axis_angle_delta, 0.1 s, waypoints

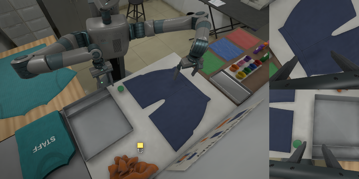R 466 -94 959, 25 7 -97, 24 -97 0, 60. L 527 432 979, 0 0 -100, 0 -100 0, 128. Base. Camera 981 -47 1715, -50 14 -85, 25 97 1

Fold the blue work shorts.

right position: 0.0 0.4 0.0; rotation: -0.98 0.21 -0.03 0.3
left position: 0.0 0.4 -0.2; rotation: -0.98 -0.19 0.10 0.3
base: 10.0 11.7 15.2
